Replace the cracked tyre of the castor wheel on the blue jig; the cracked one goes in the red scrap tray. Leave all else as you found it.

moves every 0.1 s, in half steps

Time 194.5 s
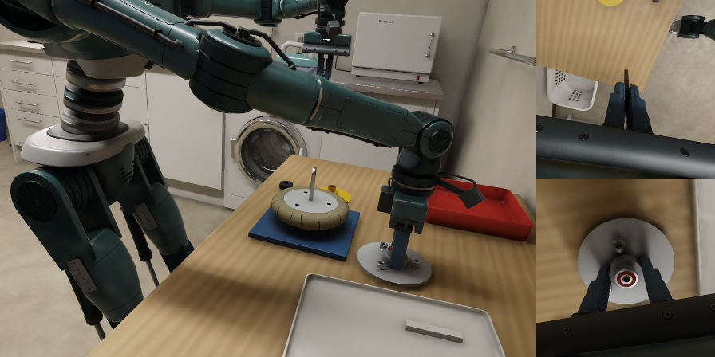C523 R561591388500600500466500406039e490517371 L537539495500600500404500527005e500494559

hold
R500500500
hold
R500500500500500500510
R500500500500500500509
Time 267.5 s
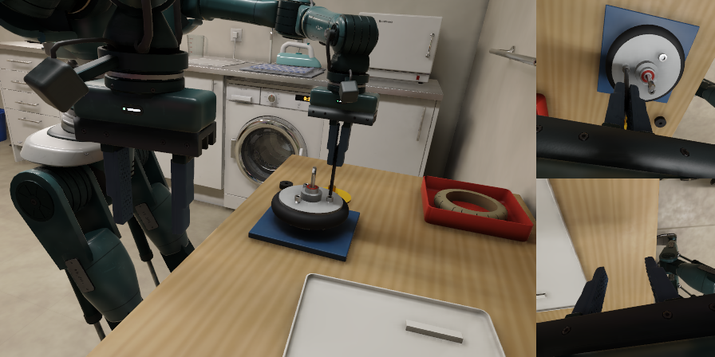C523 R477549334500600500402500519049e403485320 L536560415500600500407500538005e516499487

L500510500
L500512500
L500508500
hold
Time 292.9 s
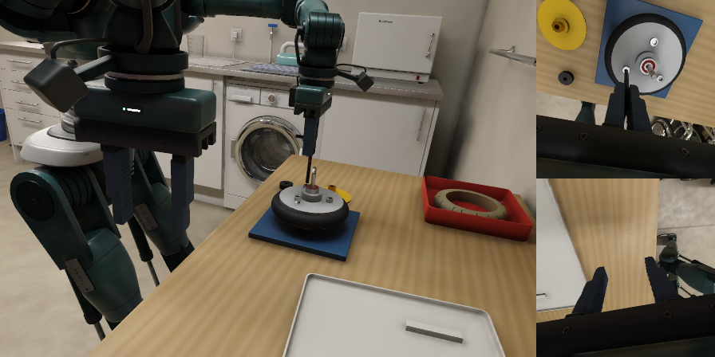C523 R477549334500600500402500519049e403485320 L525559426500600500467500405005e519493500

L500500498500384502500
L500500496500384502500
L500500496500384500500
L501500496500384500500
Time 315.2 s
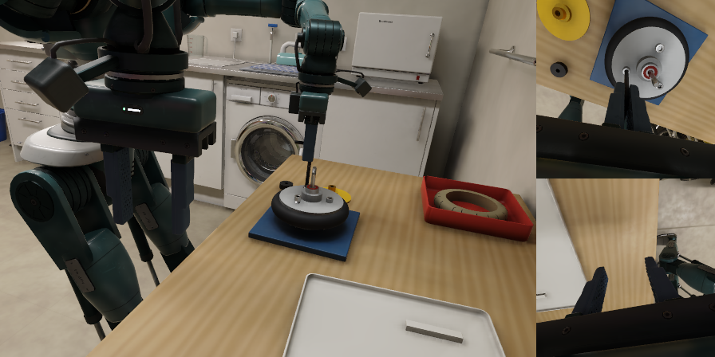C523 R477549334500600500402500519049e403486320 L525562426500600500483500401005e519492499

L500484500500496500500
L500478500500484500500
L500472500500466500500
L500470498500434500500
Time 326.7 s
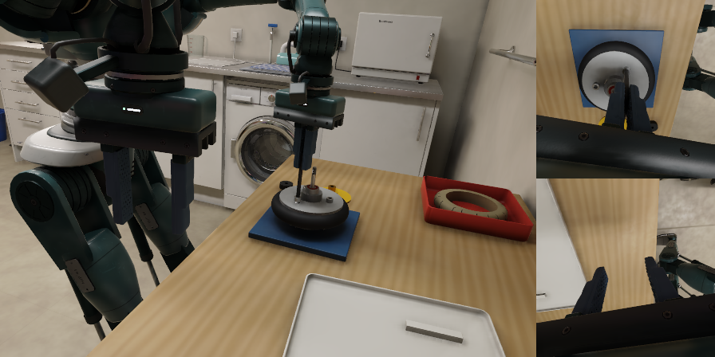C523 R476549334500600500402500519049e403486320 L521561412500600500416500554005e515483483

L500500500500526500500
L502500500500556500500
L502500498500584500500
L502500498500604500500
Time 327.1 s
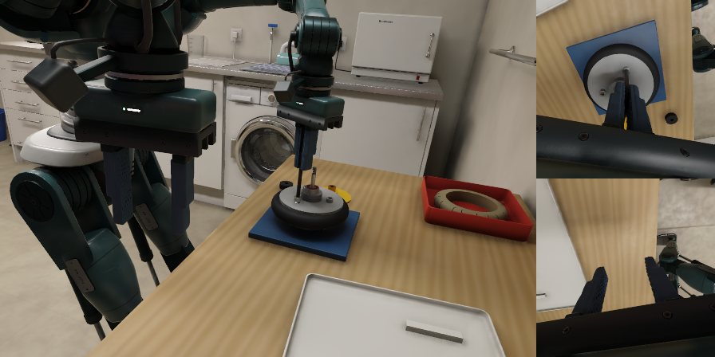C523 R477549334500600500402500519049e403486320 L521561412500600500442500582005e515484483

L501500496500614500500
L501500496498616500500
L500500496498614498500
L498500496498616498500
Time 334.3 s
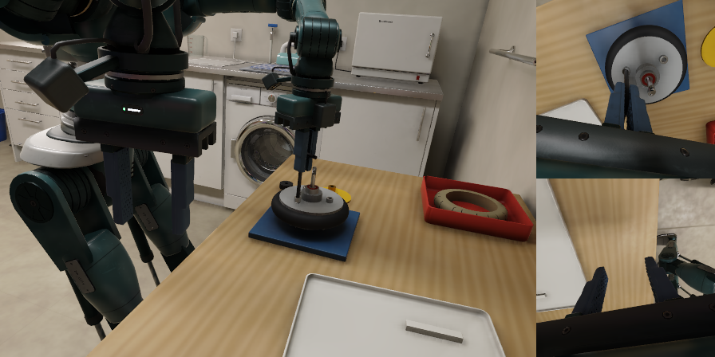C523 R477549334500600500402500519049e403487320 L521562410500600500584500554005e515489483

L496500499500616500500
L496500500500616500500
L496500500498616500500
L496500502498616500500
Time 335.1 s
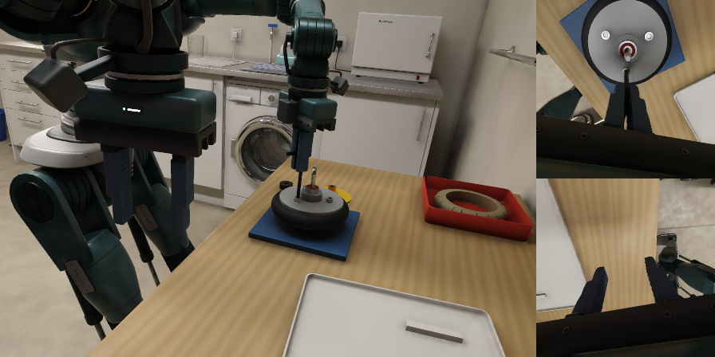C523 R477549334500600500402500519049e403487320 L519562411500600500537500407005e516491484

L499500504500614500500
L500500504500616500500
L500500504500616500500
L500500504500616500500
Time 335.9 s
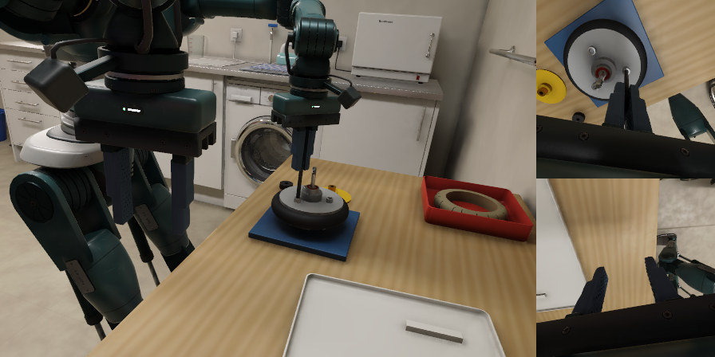C523 R477549334500600500402500519049e403487320 L520562412500600500410500456005e516493485

L500486500500502500500
L498488500500474500500
L498494498500450500500
L498498498500422500500e500490496
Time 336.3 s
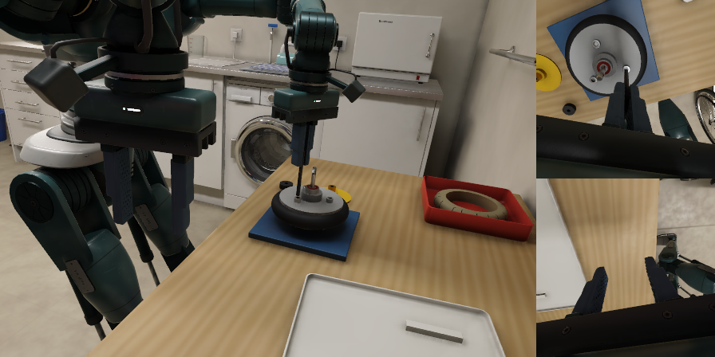C523 R476549334500600500402500519049e403487320 L520560412500600500420500440005e516492486

L498500498500398500500
L498500498500388500500
L500500496500386502500
L499498494500386502500
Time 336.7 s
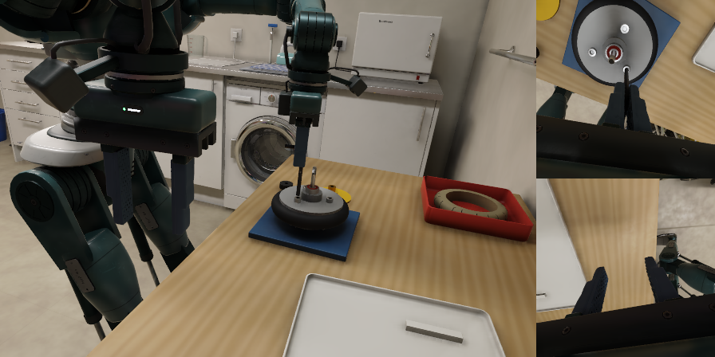C523 R477549334500600500402500519049e403486320 L519560411500600500489500401005e516491485

L500500496502386500500
L501500496502386500500e497490490
L503500496500384500500
L504500498500384500500
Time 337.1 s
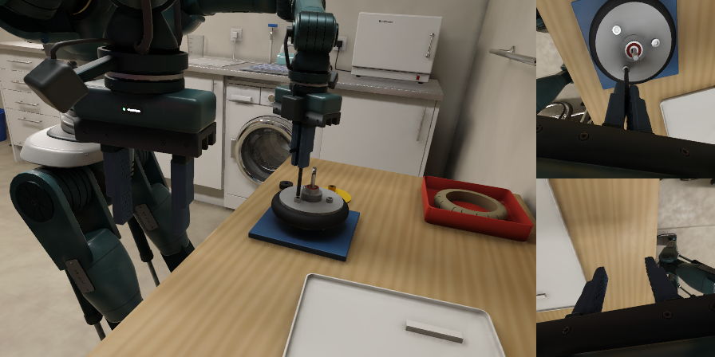C523 R476549334499600500402500519049e403486320 L520560410500600500576500435005e515489483

L504498500500384500500
L504498500500386502500
L504500500500386502500
L502500500502386500500
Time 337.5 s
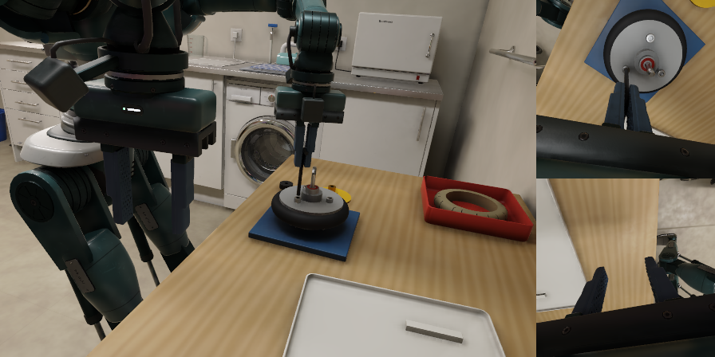C523 R477549334500600500402500519049e403486320 L521560410500600500599500516005e515488483

L502500500502384500500e497488492
L502500502500384500500
L502500504500386500500
L502500504500384502500
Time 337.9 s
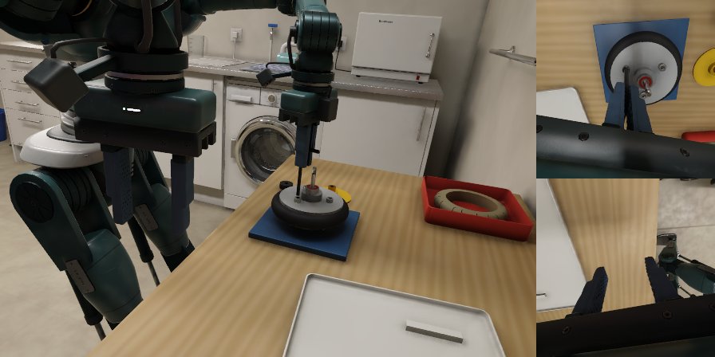C523 R476549334500600500402500519049e403487320 L521560411500600500551500586005e515486483

L502500504500384502500
L502500504502386500500
L500500504502386500500
L498500502500386502500e498484496
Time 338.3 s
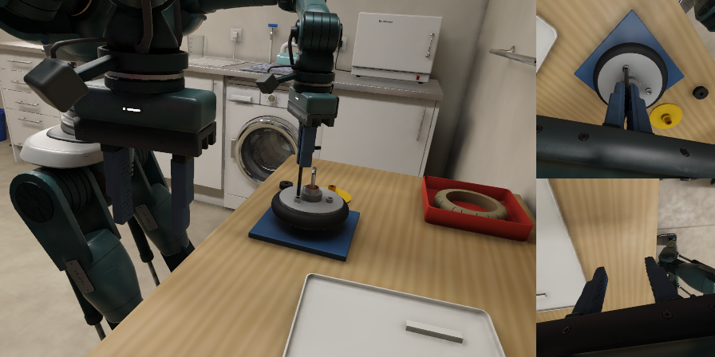C523 R476549334500600500402500519049e403487320 L521560411500600500467500595005e515484483

L498500502500388502500
L499500504502406500500
L498500502502430500500
L498500500500460500500
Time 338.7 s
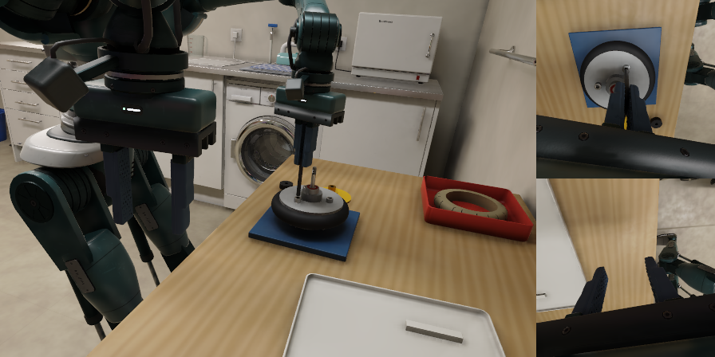C523 R476549334500600500402500519049e403487320 L521560412500600500418500557005e514481482

L500498500500482500500
hold
L500500500
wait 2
L498502500
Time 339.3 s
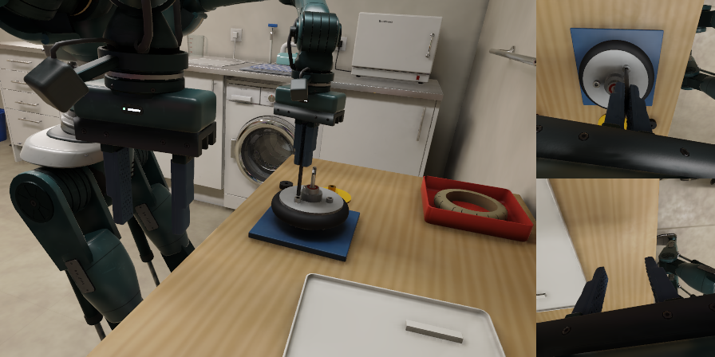C523 R477549334500600500402500519049e403487320 L521560412500600500415500553005e514480482

L498506498
L500510498
L500512500
hold
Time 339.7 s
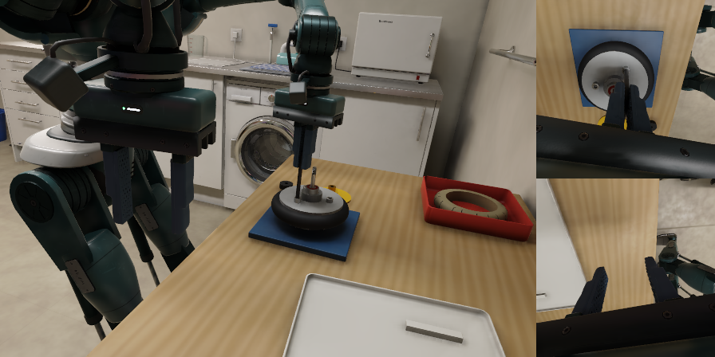C523 R476549334500600500402500519049e403487320 L521561412500600500415500553005e514481482

hold
hold
L502500502
L502492502
L500490500
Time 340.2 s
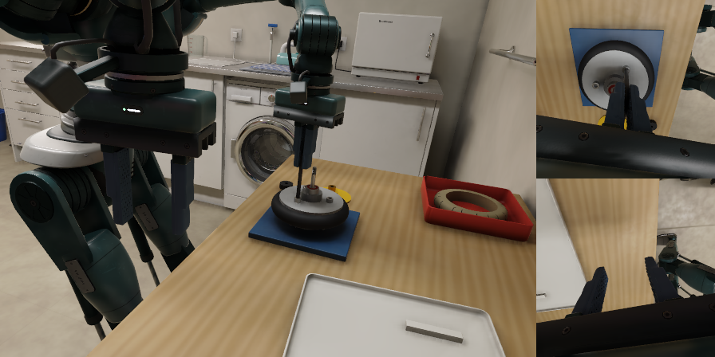C523 R477549334499600500402499519049e403487320 L521560412500600500415500553005e514481482

hold
hold
hold
L502502500
L502506500
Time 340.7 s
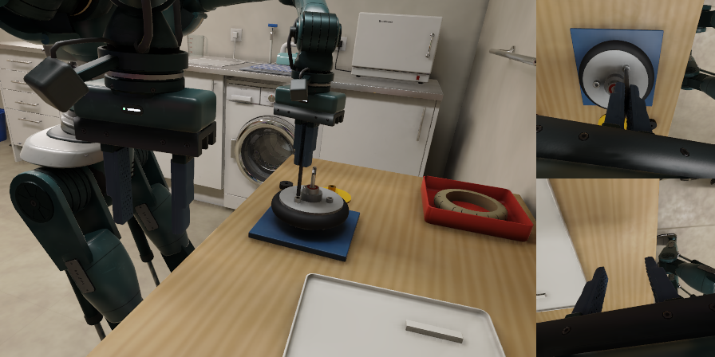C523 R476549334500600500402500519049e403487320 L521560412500600500415500553005e514481482

L500510500
L500512500
hold
hold
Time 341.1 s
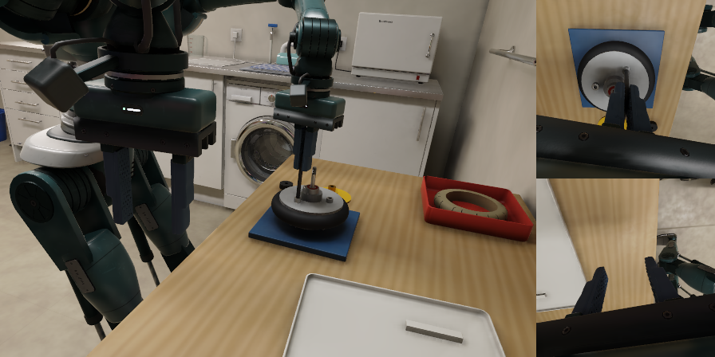C523 R477549334500600500402500519049e403487320 L521562412500600500415500553005e514482482

hold
L500500500500526500500
L502500500498556500500
L502500498498584500500
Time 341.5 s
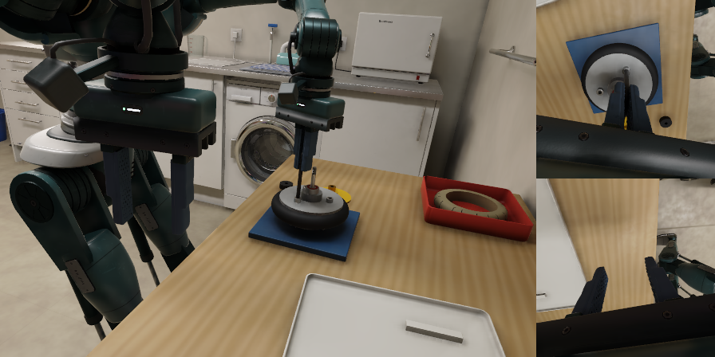C523 R476549334500600500402500519049e403487320 L521562412500600500428500570005e514483482

L501500496500604500500
L501500496500614498500
L500500496498616498500
L500500496498616500500
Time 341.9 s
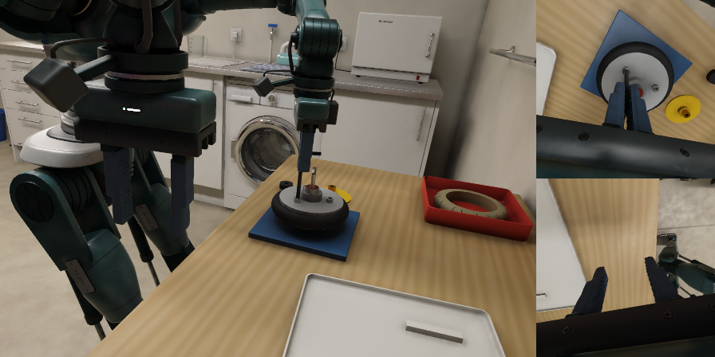C523 R476549334500600500402500519049e403487320 L521562411500600500502500600005e515486482

L498500496498616500500
L498500496498614500500
L496500497500614500500
L496500499500616500500
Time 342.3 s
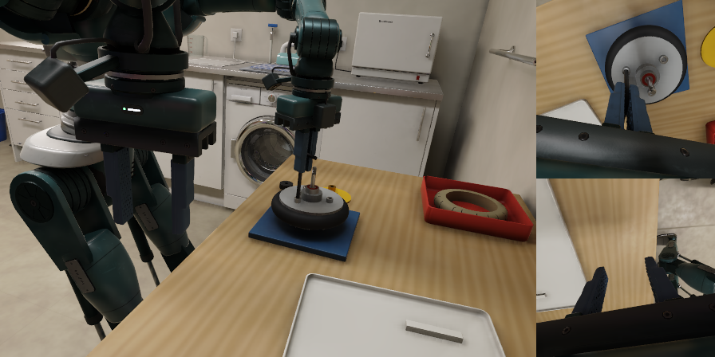C523 R477549334500600500402500519049e403487320 L521562410500600501584500554005e515488482

L496500499498616500500
L496500500498616500500
L496500500498616500500
L496500500500614500500e500502500
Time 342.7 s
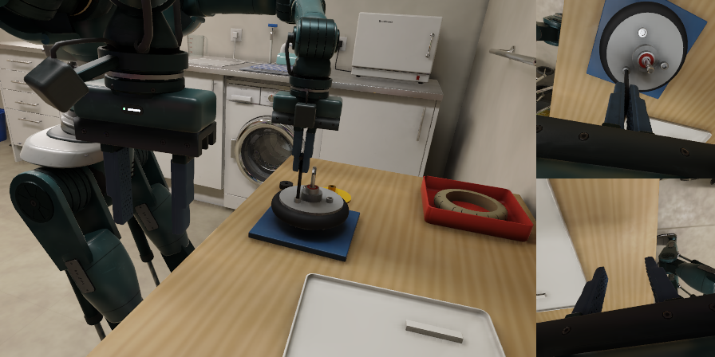C523 R477549334500600500402500519049e403487320 L520562410500600500595500469005e515490483

L496500502500616500500
L496500502498616500500
L497500504498616500500
L499500504500616500500
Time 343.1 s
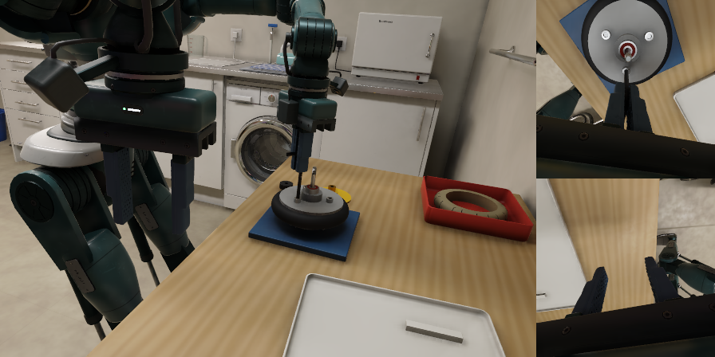C523 R477549334500600500402500519049e403486320 L519562411500600500547500412005e516491484

L499500504500614500500
L500500504500616500500
L500500504500616500500
L502500504500616500500
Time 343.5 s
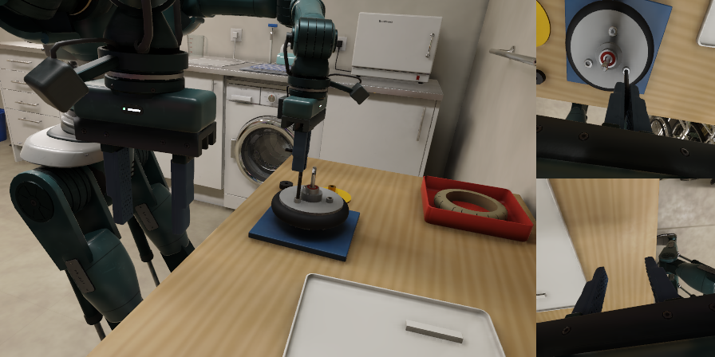C523 R477549334500600500402500519049e403486320 L519562411500600500463500407005e516492485

L502500504500612498500
L502500502500594498500
L502500502500568500500
L502494502500534500500
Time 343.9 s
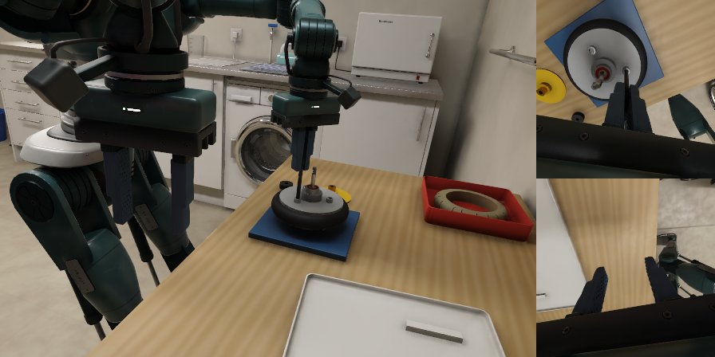C523 R477549334500600500402500519049e403486320 L520562412500600500411500455005e516493485

L500488500500502500500
L500486500500474500500
Re498500500 L498492500500452500500e500488498
L498498498500422500500e500490496
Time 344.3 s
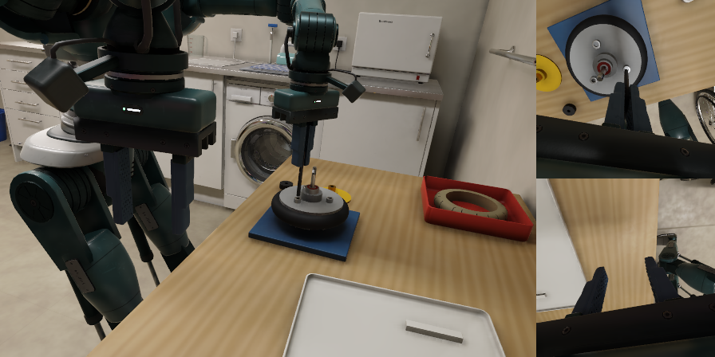C523 R476549334500600500402500519049e403486320 L520560412500600500425500434005e516491485

Re500504500 L498500496500398500500
L498500496500388500500
L498500496500386502500e498488496
L500498496500386502500
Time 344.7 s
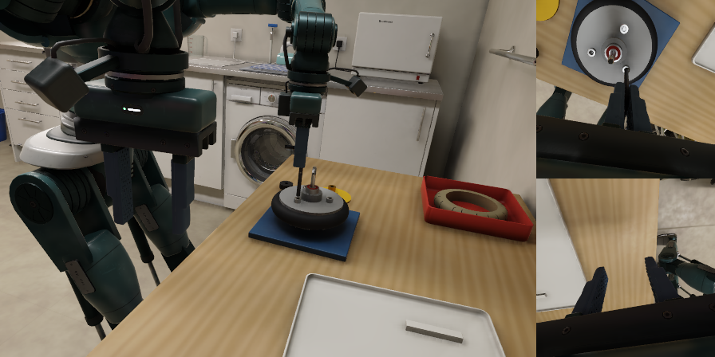C523 R477549334500600500402500519049e403487320 L519560411500600500489500401005e516490485

R500500500 L500500496502384502500
L500500496500384500500
L502500498500386500500
L504500498500386500500
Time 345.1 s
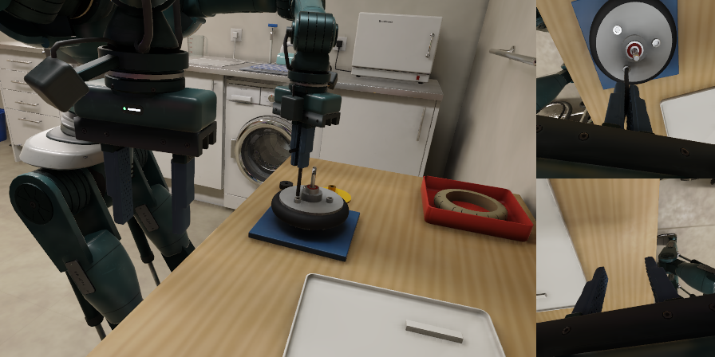C523 R477549334500600500402500519049e403488320 L520560410500600500576500435005e515488483

L504500498502384502500
L504500498502384502500
L504498500500386500500
L504500500500386500500
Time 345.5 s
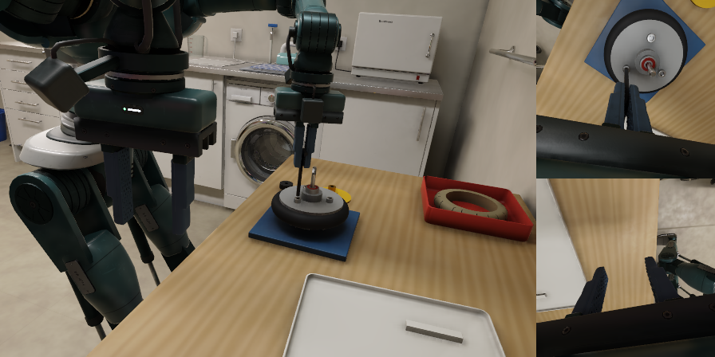C523 R477549334500600500402500519049e403488320 L520560410500600500599500517005e515487483

L504500501500386500500
L504500501502386500500
L502500502502384502500
L502500504500384502500
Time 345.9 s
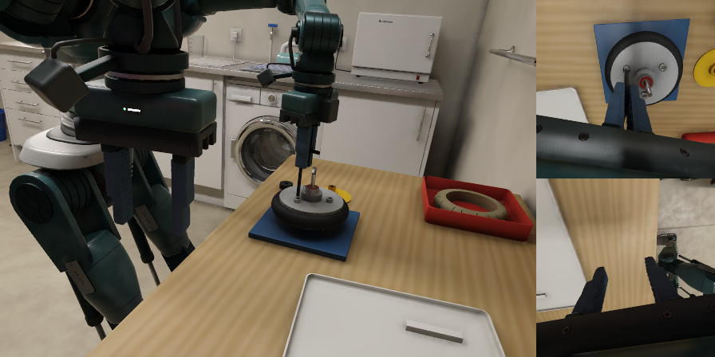C523 R477549334500600500402500519049e403488320 L521560410500600500551500586005e515485482

L502500504500386500500
L500500504502386500500
L499500504502386500500
L499500504502384500500
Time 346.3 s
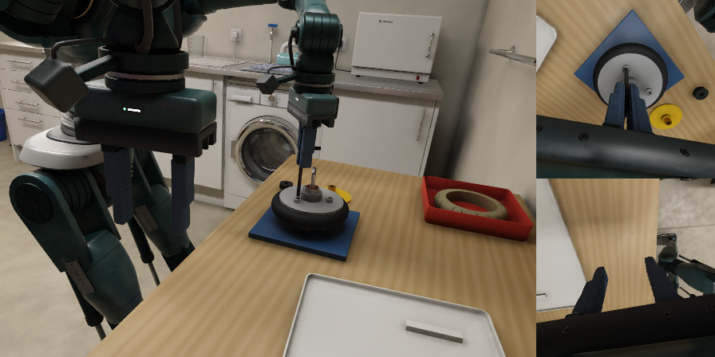C523 R477549334500600500402500519049e403488320 L521560411500600500467500594005e514483482

L498500502500388502500
L498500502500408502500
L498498502500430500500
L498498500500458500500
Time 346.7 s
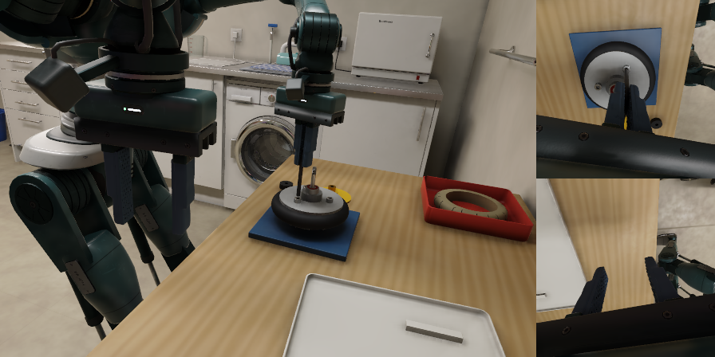C523 R477549334500600500402500519049e403488320 L521560412500600500418500557005e514480482

L500500500500482500500
hold
hold
L500500500500500500500
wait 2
L498502502
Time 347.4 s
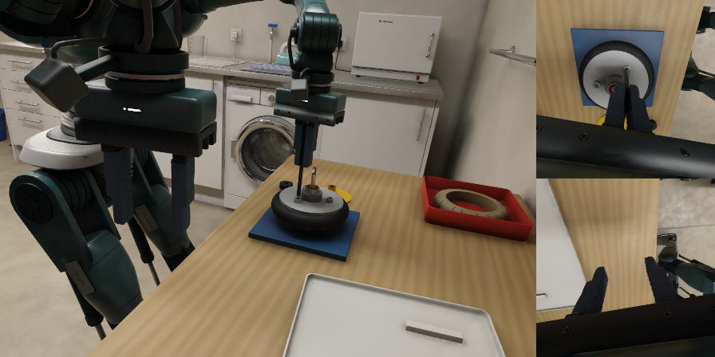C523 R477549334500600500402500519049e403488320 L521560412500600500415500553005e514480482

L498506502
L500510502
L500512500
hold
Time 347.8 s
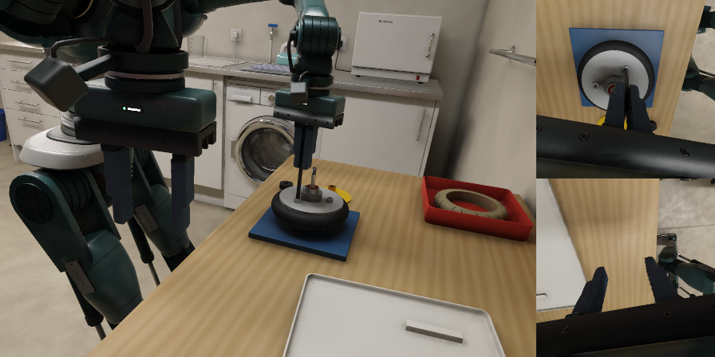C523 R477549334500600500402500519049e403488320 L521561412500600500415500553005e514480482

hold
hold
Re502484500 L500500500
L500492500
L500490498
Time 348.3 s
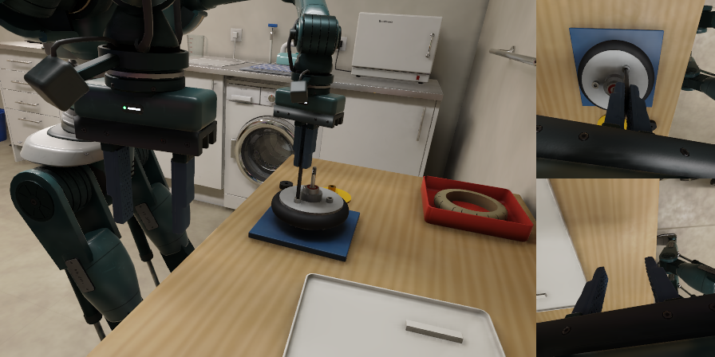C523 R477549334500600500402500519049e403485320 L521560412500600500415500553005e514479482

hold
hold
hold
L500502500
L500506500
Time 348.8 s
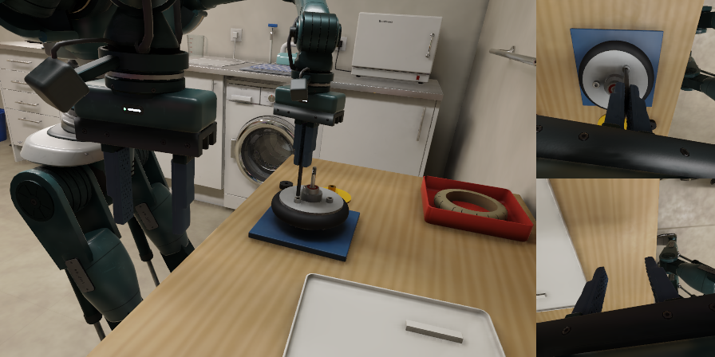C523 R477549334500600500402500519049e403486320 L521560412500600500415500553005e514479482

L500510500
L502512500
hold
hold
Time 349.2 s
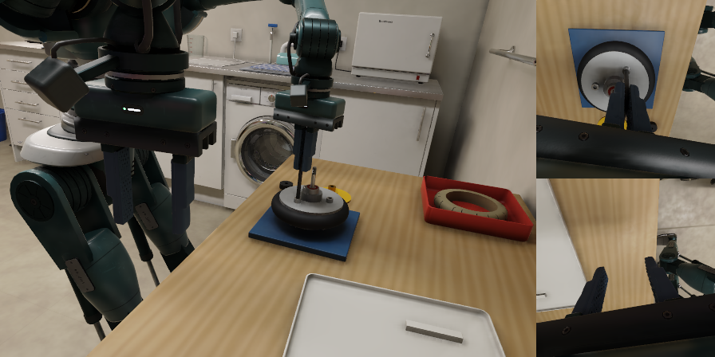C523 R477549334500600500402500519049e403486320 L521562412500600500415500553005e514480481

L500500500
hold
L500500500500504500500
L502500500500526500500
L502500500500552500500
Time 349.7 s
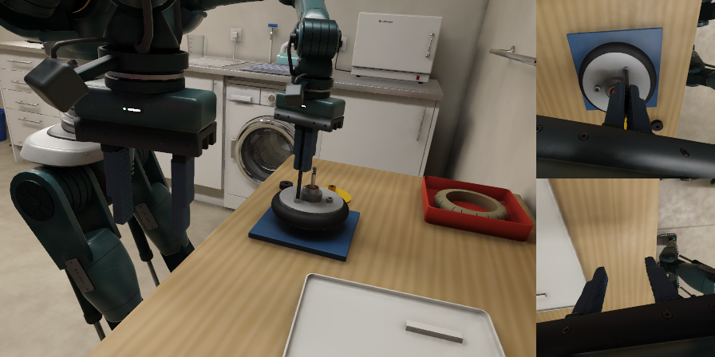C523 R477549334500600500402500519049e403486320 L521562412500600500420500560005e514481481

L502500498500580500500
L502500498500600498500
L501500496498610498500
L501500496498610500500
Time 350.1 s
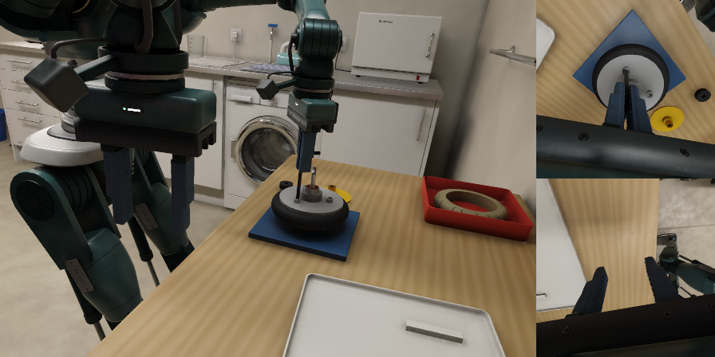C523 R477549334500600500402500519049e403486320 L521562411500600500488500599005e514483482

L500500496500612500500
L498500496498612498500
L498500496498612498500
L498500496498612500500
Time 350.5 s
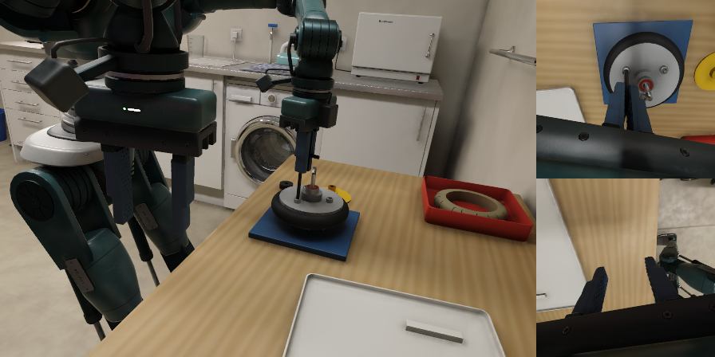C523 R477549334500600500402500519049e403486320 L521562410500600500566500575005e515486482

L498500496500612500500
L496500499500612500500
L496500499498612500500
L496500500498610500500
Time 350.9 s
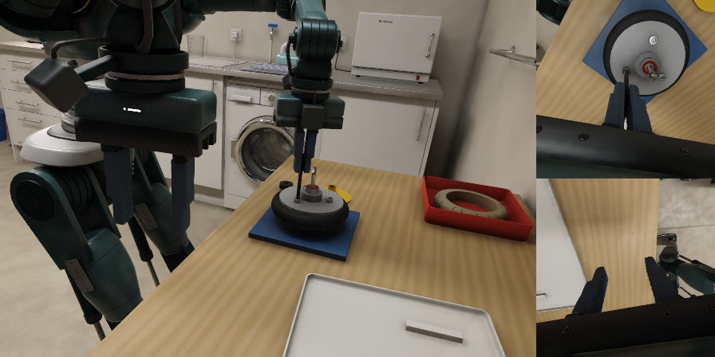C523 R477549334500600500402500519049e403486320 L520562410500600500600500500005e515488482

L496500500498612500500
L496500502498612500500e500496504
L496500502498612500500
L496500502500608498500
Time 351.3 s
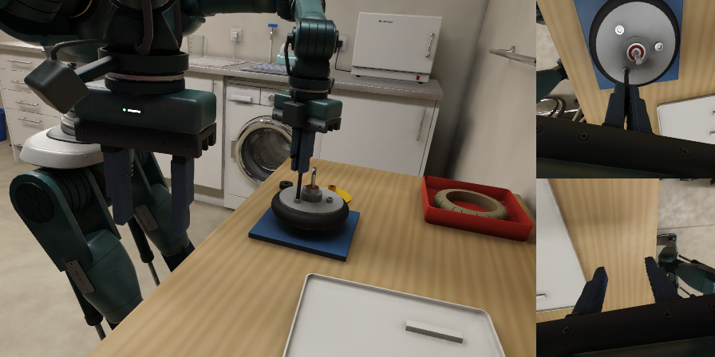C523 R477549334499600500402499519049e403487320 L520562410500600500567500426005e515489483

L498500502500590498500
L498500502500570500500
L500500502500558500500
L500500502500552500500
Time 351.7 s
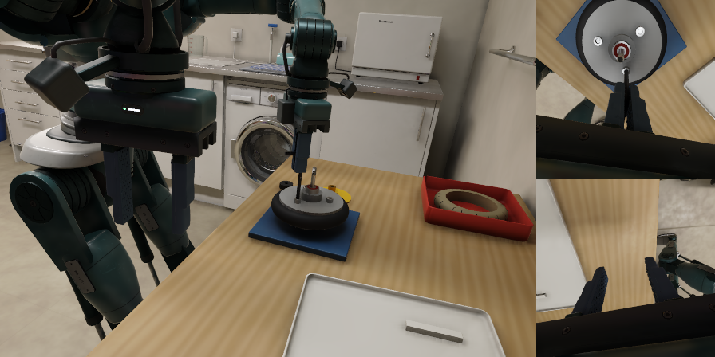C523 R477549334500600500402500519049e403487320 L519562411500600500525500403005e515490484

L500500502500546500500
L500500502500540500500
L500500502500534500500
L500500500500526500500
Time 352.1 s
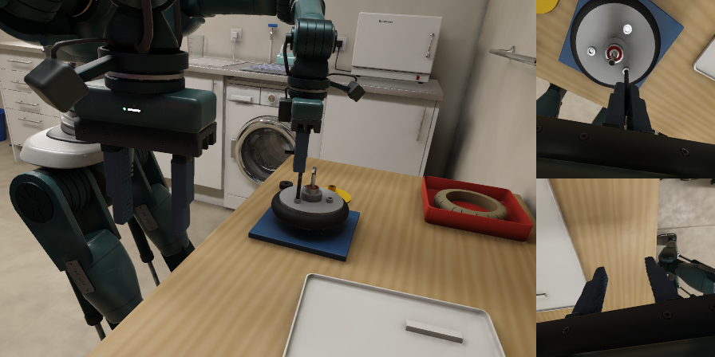C523 R477549334500600500402500519049e403487320 L519562411500600500493500400005e516490484

L500500500500516500500
hold
hold
R511498521506500497484 L500500500498492500500
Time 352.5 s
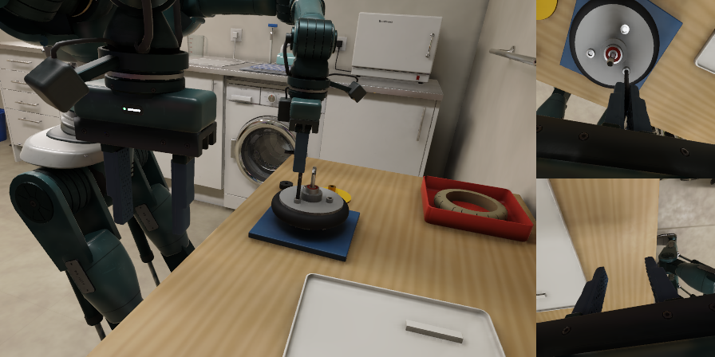C523 R477549334500600500402500519049e403487320 L519562411500600500490500400005e515491484

R522496546514500496500 L500498500498484500500
R535492572524500495500 L500482500500488500500
R544490591530500494500 L500460500
R549488603533500494500 L500440500500498500500
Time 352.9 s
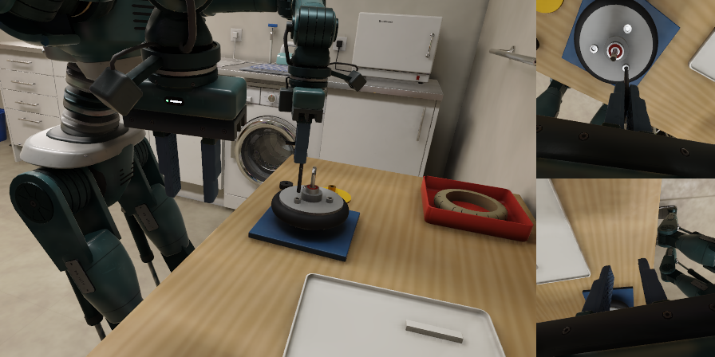C523 R485547351504598519402500519033e409492319 L519556411500600500497500400005e516488485

R552486606535500494500 L500432504
R552486606535502494500 L502434516492502501500
R552486606533502492500 L502444532482506504500
R552484608533500492500 L505460558468510506500
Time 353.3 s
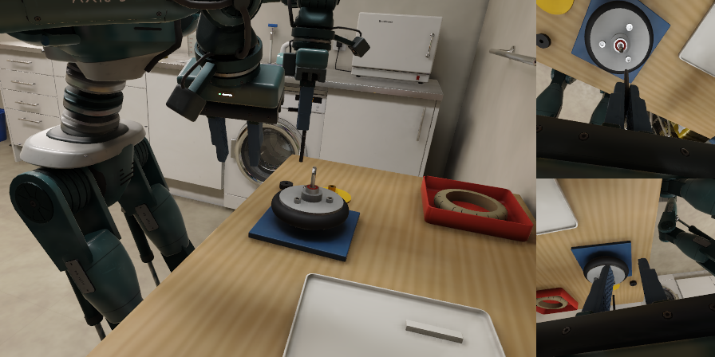C523 R496544375509589544402500519033e422502319 L519543416498599490494490401005e517482493

R552484606535500494500 L508474580457514507500
R552484606535500494500e560540515 L507482588452516506500
R552484606535500492500 L506484582454514506500
R551484604533500492500 L506486564464510504500
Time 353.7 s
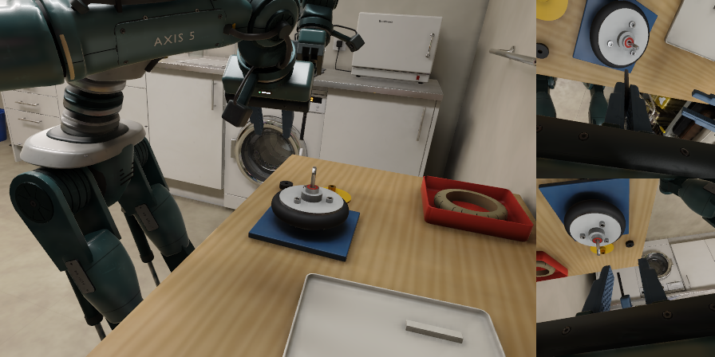C523 R507540399512574566402500519033e436512322 L521539434492590458485457411005e517488528

R549484603533500494500 L504490546476506501500
R549484601535500492500 L503496522
R546484595533502492500 L501500506498502500500
R537486574526502495500
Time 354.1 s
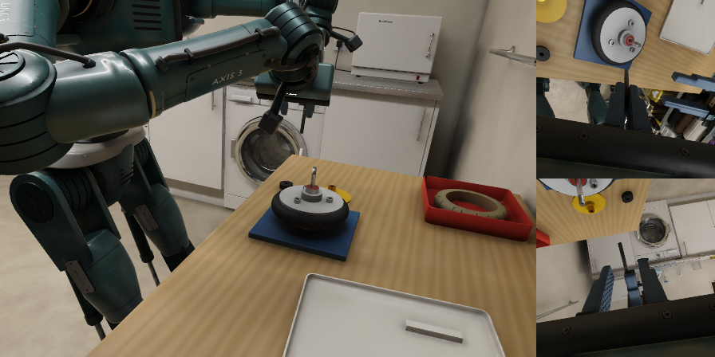C523 R517537418515557581402500519033e449522330 L521538438491587451483450415005e513492539

R527492551518500496500 L500500500
R513496527510500497500
hold
hold
